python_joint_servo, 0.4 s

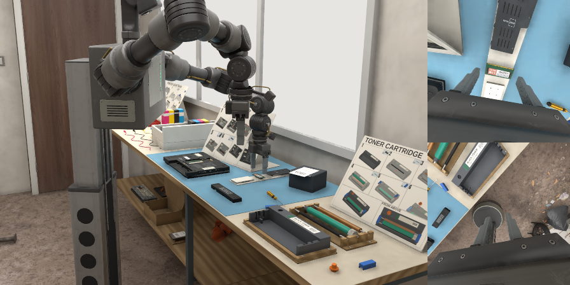R joints 127 41 -122 123 -70 19 -12, 450 -290 1142, 0 0 -100, 0 -100 0, 30. L joints 71 46 -97 85 -69 -11 -17, 508 378 852, 0 0 -100, 57 -82 0, 80. Torso joints 835. Base. Camera 500 -1608 1457, -10 97 -24, 100 10 0
right.servo_j([2.210, 0.709, -2.127, 2.142, -1.219, 0.335, -0.212])
right.gripper.move(0.030)
left.servo_j([1.242, 0.804, -1.687, 1.489, -1.199, -0.195, -0.300])
left.gripper.move(0.080)
torso.move(0.835)
base.move(0.000, 0.000, 0.000)

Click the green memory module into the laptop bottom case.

left.servo_j([1.233, 0.800, -1.689, 1.479, -1.186, -0.201, -0.308])
